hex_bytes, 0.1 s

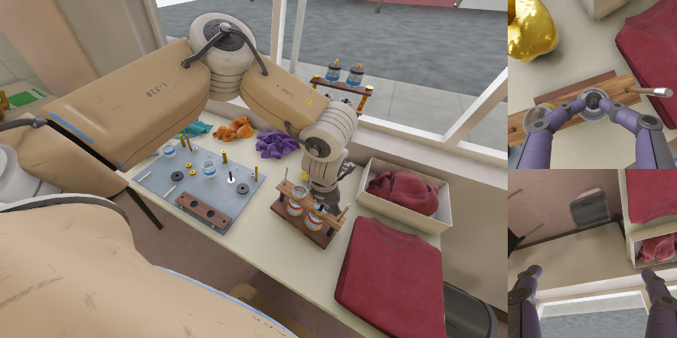R 602 257 20, 31 91 26, -63 0 77, 126, tips 0 -74 146, 0 74 147. L 198 481 297, 28 94 18, 50 2 -86, 16, tips 0 17 145, 0 -15 145. Base. Head 36 48. Camera 627, 0 74 67, 100 0 0

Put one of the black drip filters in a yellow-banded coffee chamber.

8008008008008008000008008008008008008008157EB7988067FD7F4C788008188088007DF807800800800800800
